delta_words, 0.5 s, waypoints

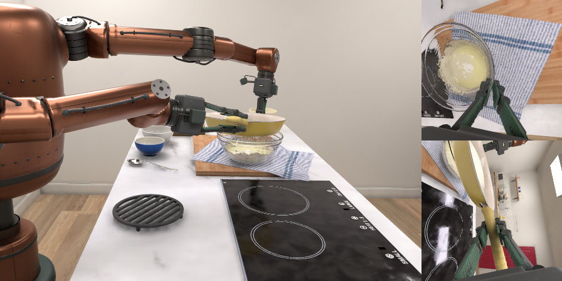R 84 226 987, 87 18 45, 10 -97 21, 22. L 200 339 1416, -9 97 -22, 36 24 90, 8. Camera 450, 1 27 96, 100 -4 0

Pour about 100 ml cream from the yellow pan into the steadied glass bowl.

R left 53 down 34 near 114 tipaway 8 ccw 1 tipright 2 close 22 L left 1 cw 1 open 36
